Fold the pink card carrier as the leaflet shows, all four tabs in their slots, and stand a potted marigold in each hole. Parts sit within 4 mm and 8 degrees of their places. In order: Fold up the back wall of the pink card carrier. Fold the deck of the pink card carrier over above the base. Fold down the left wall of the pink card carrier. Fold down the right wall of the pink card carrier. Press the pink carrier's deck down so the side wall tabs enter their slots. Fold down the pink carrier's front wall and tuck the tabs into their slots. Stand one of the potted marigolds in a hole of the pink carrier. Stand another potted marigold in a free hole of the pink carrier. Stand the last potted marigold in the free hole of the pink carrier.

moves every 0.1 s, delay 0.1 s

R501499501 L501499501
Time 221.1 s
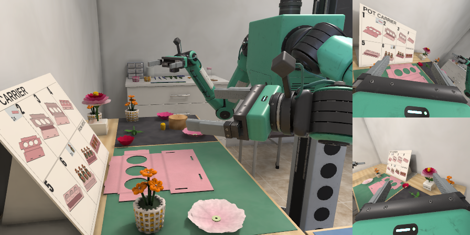C516 R481523541441508419419498559110e566588617 L512529375417507555551469580110e646545366

R501498501 L501497501
R501493501e500494500 L501492501e500493500
R501486501e501487499 L501486501e500486500
R501480501e501481500 L501480501e500481500
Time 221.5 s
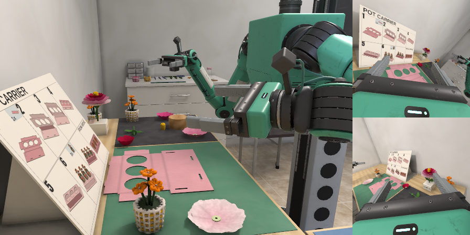C516 R481520541441508419419498559110e566587617 L512526375417507555551469580110e646543366

R501477501e498479501 L501476501e499479499
R501473501e495477501 L501472501e499477498
R501476501e497478500 L501475501e499478499
R501477501e499479500 L501477501e500479499
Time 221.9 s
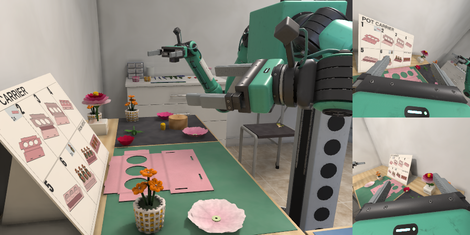C516 R481509541441508420419497559110e565575617 L512515375417507555551469580110e646532366

R501480501e501480500 L501480501e500480500
R501480501e501480500 L501480501e500480500
R501479501e501480500 L501479501e500480500
R501477501e499479500 L501476501e500478499
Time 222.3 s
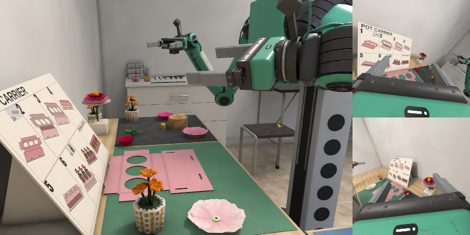C516 R481500541441508419419497559110e565566617 L512506375417507555551469580110e646523366

R501479501e500480500 L501478501e500479499
R501480501e501480500 L501479501e500480500
R501480501e502480500 L501479501e500480500
R501479501e500480500 L501478501e500479500
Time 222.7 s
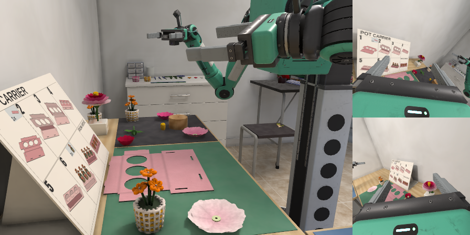C516 R481491541441508420419497559110e565557617 L512497375417507555551469580110e646514366

R501479501e500480500 L501479501e500480500
R501481502e502481499 L501481502e500481500
R501486502e506483499 L501486501e500482501
R502493501e505490499 L501492501e500490501
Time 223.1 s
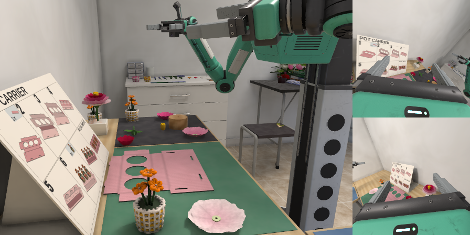C516 R481483541441508419419498559110e566549617 L512489375417507555551469580110e646505366

hold
hold
L501498501
hold
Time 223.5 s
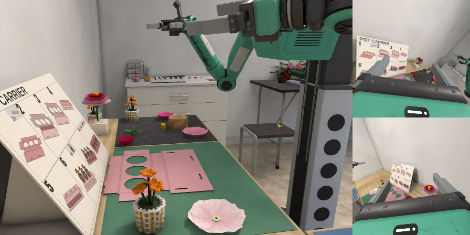C516 R481483541441508419419498559110e567548617 L512489375417507555551469580110e646505366

hold
B499499506
B495498520
B490496536
R503498501 B487494551
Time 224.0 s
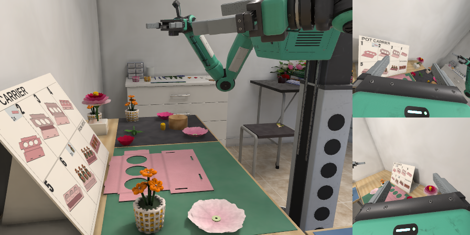C516 R480483537445508417417498555110e562548615 L518489372415507552548469582110e657505370

B485493559
B485494560
B487494554
B490495542
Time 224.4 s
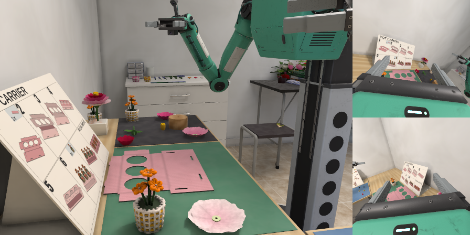C516 R485483517460508409408497540110e550548608 L551488361407507536533469589110e686505382

B493497525
hold
hold
hold
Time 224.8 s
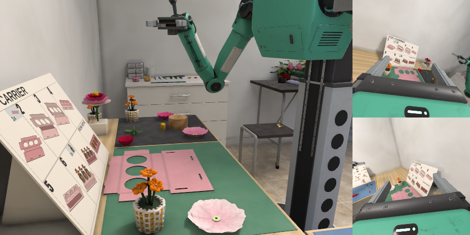C516 R486483510465508406406497534110e548548606 L562488359405507531527469591110e693505387

hold
hold
R502498497499496514460 L489494509501499506460
R501496491498492528460 L475491515502497511460
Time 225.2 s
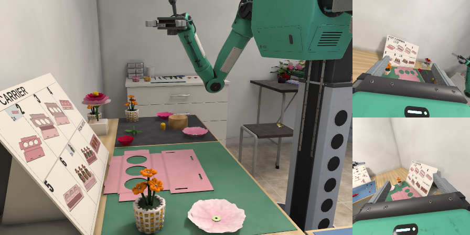C516 R486483510465508406406498534110e548548606 L562489359405507531527469591110e693505387

R502491486491492530460e508510485 L468493513503494511460
R506485482483493527460e514518467 L467497509503491509460
R509479481475495518477e520524448 L468499506502488508470
R509474483469496508500e526525432 L469500505503486508500
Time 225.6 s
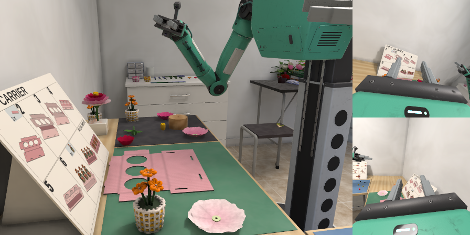C516 R488478502479478405412462528035e554555593 L547486364403490520523469592032e684513384

R508474487467495498500e530522425 L468501506504486507500
R505477492468494490500 L468501508505487506500
R501481497469493484500 L469502511506488505500
R499485500472491482500 L471503513507489504500
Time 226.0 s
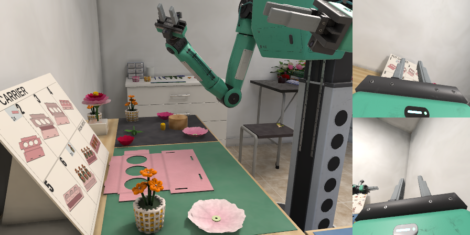C516 R490468497482437425408485535035e568562562 L532487366402479500507464593032e675517380

R497490501475488480500 L472505516507491502500
R496495501477486479500 L473507518508493500500
R494500500479483478500e516498482 L474510519508495498500
R494504498481481477500e510500495 L476513519507497496500
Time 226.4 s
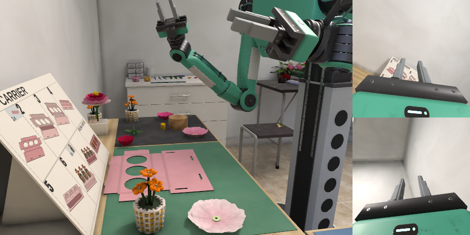C516 R488464496471420448404525515035e578561547 L520490372404478485497453588032e663515372

R493507496483480477500e508501499 L476515520506499494500
R494510493485478477500e505501504 L477518519506500492500
R495513488489477477500e499502515 L478521518505501491500
R497516484491476477500e492504526 L479523519503502489500
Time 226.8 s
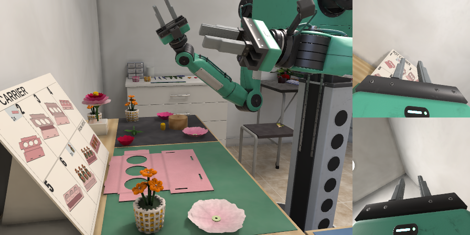C516 R485468493457422455421557476035e580562550 L509498380402489481490446583032e650512365

R500519478495475477500e481504539 L481524518502503487500
R503524471500475477500e468501552 L482525517501503486500
R508532465507478477500 L482527517500504485500
R511540461515481478500 L483528517499505484500
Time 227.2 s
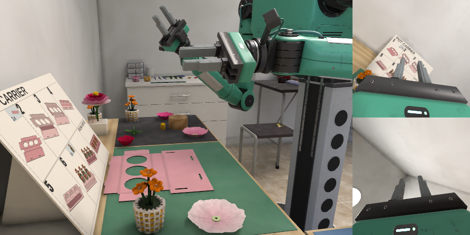C516 R485478481450436441459577451035e568562571 L500510387401508485483446583032e639507360

R513550463524487482500 L485529517497505484500
R512556469530494489500 L486528518496505484500
R509557477534499496500 L487528518495506483500
R506556484536501501500 L488528518495506483500
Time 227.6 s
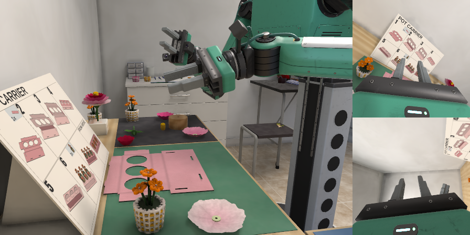C516 R490501466450475417486597479035e537546596 L493523395405531491477455586032e627504358

R505552488537501504500 L489528518494506483500
R505547490536500506500 L490528518494507483500
R506544491536498507500e456462488 L492527517493507483500
R507542491535496507500 L493526516493507483500
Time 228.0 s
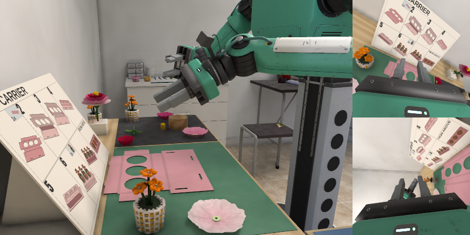C516 R492521461448512415480595525035e519531599 L488534401414551496476468592032e617503358

R509539491535494507500 L494525517494507483500
R509537493535493507500 L495524516494507483500
R510535494534493505500 L496524514494507483500
R510534496534493503500 L496523513494506483500
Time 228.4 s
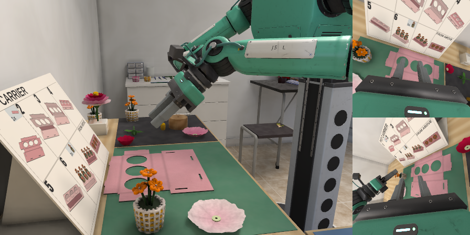C516 R495539458450548428467566567035e504518588 L485546408430571498480483597032e603503360

R510533498535494500500 L497523512495505482500
R510533501535497497500 L498522511496504482500
R510532506534502494500 L499521509497502482500
R509528509531506491500 L500519508497501482500
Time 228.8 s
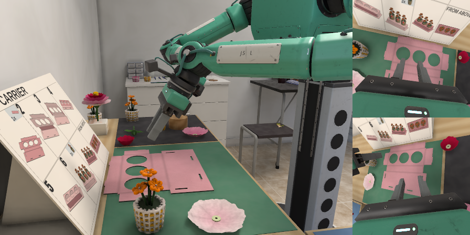C516 R499556457455581463460519590035e495507563 L483558413454589497486496599032e587503367

R507516507519505493500 L500511505498500489500
R504505504507502497500 L501502503499500496500
hold
hold
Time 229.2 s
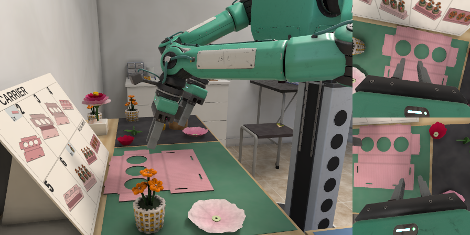C516 R501563459460591486466500594035e496507555 L483563414467594495486500599032e582503369

hold
hold
R493513494 L493514500501500493500
R485527487 L486528499502500486500
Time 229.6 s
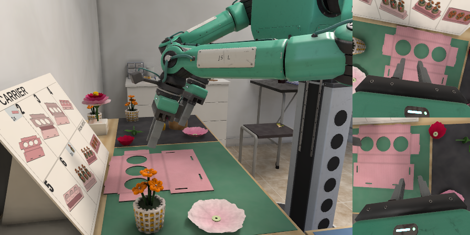C516 R501563459460591486466500594035e496507555 L483562414467594495486500599032e582503369

R482534485 L483534500502500482500
R484533485 L484532500502501483500
R488528488 L488528501502501486500
R493523492 L492525500502500490500
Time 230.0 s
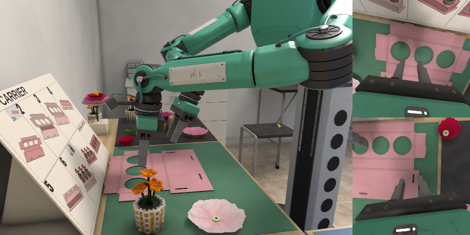C516 R493578452461591486466500594035e500512549 L476578414493600499487500599032e565506384

R497517497 L496520500501500495500
R500512500 L500515501
R501507501 L501507501499500500500
hold
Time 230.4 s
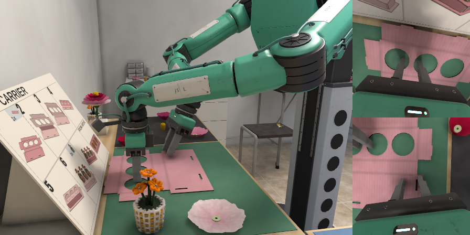C516 R492584450460591486466500594035e501514548 L474586414500600501487499599032e561508389

hold
L501503501500500500469
hold
hold
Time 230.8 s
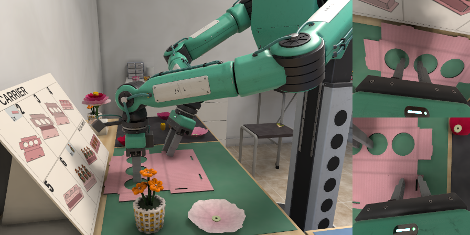C516 R492584450460590486466500594035e501514548 L474586414500600501487499599017e561508389

hold
hold
hold
L501497500498500508500
L501491500497500517500
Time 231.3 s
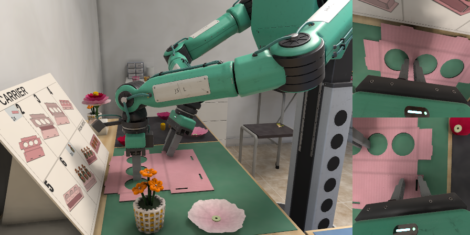C516 R492584450460590486466500594035e501514548 L474585414496600500487500599013e563509387

L502486500497500520500
L503485500498500520500
R502501503500501499500 L503485500498500520500
R504496507499504498500 L504486500498500519500
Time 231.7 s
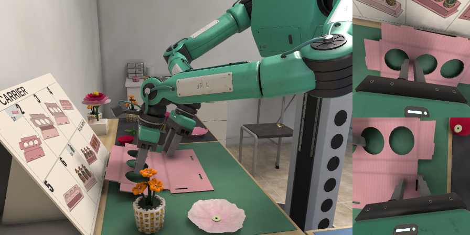C516 R492584450460591486466500594034e501514548 L475580414467594496487500599013e576510377

R510482516498512495500 L505486501497501519500
R514466523496521492500 L507486503497501520500
R511459521495527489500 L509487504497501521500
R505460514495529488500 L509488505497500520500
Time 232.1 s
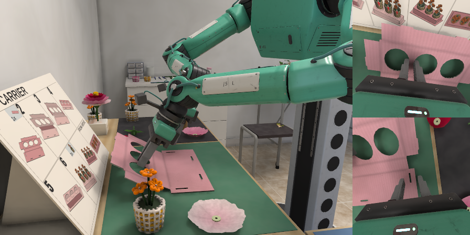C516 R496575457466593490488506599035e500514553 L477575414444583493487500599013e585511372

R501461508495530488500 L509490505498500520500
R499462505495531488500 L509490505498501520500
R499462504495531487500 L511490505497500521500
R499462504495531487500 L512491505497500521500
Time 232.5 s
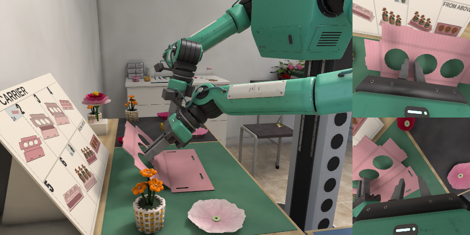C516 R496556460482598495541512590035e500514555 L481570416421560490487500599013e600519370

R498464502495531488500 L512492505497500520500
R497467498495530488500e494488495 L512493505497500520500e532527514
R494473489495530488500e494486489 L513494505497500520500
R490480479495530488500e500494481 L514495506497500520500
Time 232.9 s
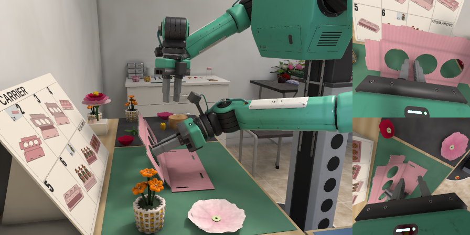C516 R494542458498600492579507561035e499511552 L486567417407534488487500599013e614529375

R488492469495528489500 L514497506498500520500
R485499463495525490500 L514498505498501519500
R484502460495523491500 L510500504498501511500
R485503462496521492500
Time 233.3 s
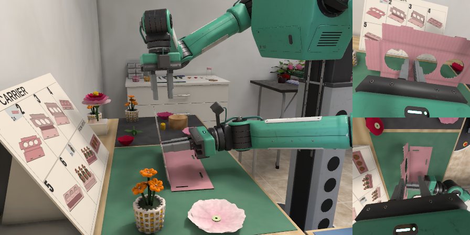C516 R488540442509598484597495526035e502511539 L490565418401508488487500599013e625538383

R491502477497513496500 L502502503500500499500
R497500494499505499500
hold
hold
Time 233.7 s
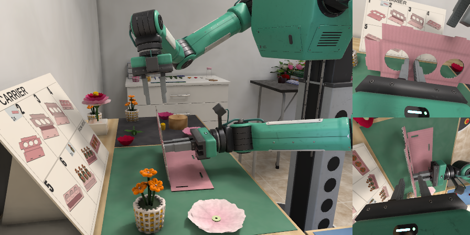C516 R485541436512597481599491513035e504510533 L491565418401508487487500599013e625538383

hold
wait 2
R501498502
hold
hold
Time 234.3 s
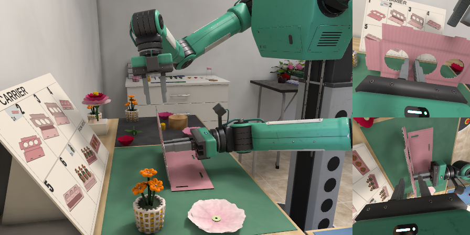C516 R486541436511597481599491514035e504510534 L491565418401508487487500599013e625538383

hold
R501513500500500498500
R501526498500501497500
R503532499
R504531501500501499500
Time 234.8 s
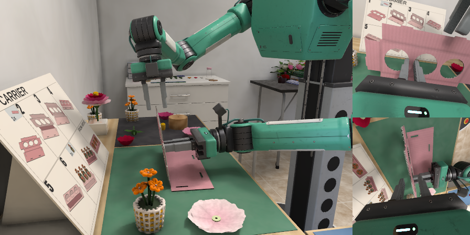C516 R486548435514597481598488513035e506514533 L491565418401508487487500599013e625538383

R504532503
R504530502500500500500
R503518502
R501505501 L501502502
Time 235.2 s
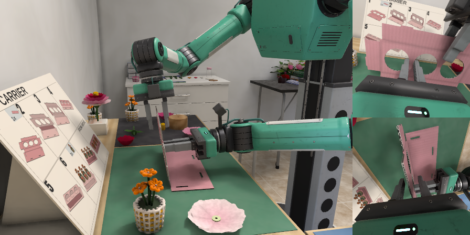C516 R487562436515597482598487512035e509519534 L491565418401508487487500599013e625538383

R500499501
hold
R500499501500500500466
hold
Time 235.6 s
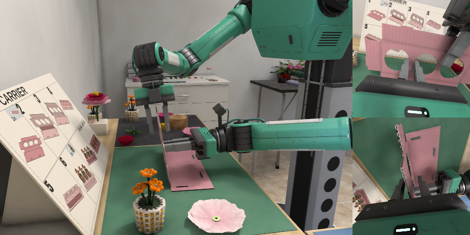C516 R487562436515597481598488512035e509519534 L491565418401508487487500599013e625538383

hold
hold
hold
hold
R501499501499500501500 L501502502500500499540
